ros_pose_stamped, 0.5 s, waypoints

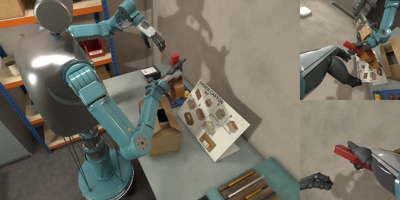R 481 -221 1303, 52 67 52, 75 -66 10, 0, tips 66 96 79, 22 45 78, 5 43 70. L 439 -117 1325, 33 -13 -94, -17 97 -19, 75, tips 15 -1 125, 21 -92 126, 4 -92 126. Base. Camera -73 -821 1795, 40 60 -70, 82 -57 -2
right_pose: {position: {x: 0.4815, y: -0.2210, z: 1.3027}, orientation: {x: -0.427, y: -0.240, z: -0.804, w: 0.337}}
right_gripper: {position: 0.0000}
right_thumb: {thumb_x: 0.0655, thumb_y: 0.0956, thumb_z: 0.0789}
right_index: {index_x: 0.0215, index_y: 0.0452, index_z: 0.0781}
right_middle: {middle_x: 0.0050, middle_y: 0.0434, middle_z: 0.0696}
left_pose: {position: {x: 0.4390, y: -0.1175, z: 1.3255}, orientation: {x: -0.099, y: 0.979, z: -0.080, w: 0.160}}
left_gripper: {position: 0.0754}
left_thumb: {thumb_x: 0.0150, thumb_y: -0.0014, thumb_z: 0.1245}
left_index: {index_x: 0.0210, index_y: -0.0916, index_z: 0.1256}
left_middle: {middle_x: 0.0044, middle_y: -0.0920, middle_z: 0.1256}
base: {forward: 0.0000, left: 0.0000, turn_left: 0.000}

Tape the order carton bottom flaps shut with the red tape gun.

right_pose: {position: {x: 0.4385, y: -0.3347, z: 1.2743}, orientation: {x: -0.419, y: -0.249, z: -0.824, w: 0.288}}
right_thumb: {thumb_x: 0.0645, thumb_y: 0.0958, thumb_z: 0.0793}
right_index: {index_x: 0.0217, index_y: 0.0446, index_z: 0.0726}
right_middle: {middle_x: 0.0047, middle_y: 0.0448, middle_z: 0.0635}
left_pose: {position: {x: 0.4194, y: -0.1510, z: 1.2571}, orientation: {x: -0.255, y: 0.962, z: -0.102, w: 0.012}}
left_gripper: {position: 0.0752}
left_thumb: {thumb_x: 0.0151, thumb_y: -0.0015, thumb_z: 0.1245}
left_index: {index_x: 0.0209, index_y: -0.0914, index_z: 0.1255}
left_middle: {middle_x: 0.0044, middle_y: -0.0922, middle_z: 0.1256}
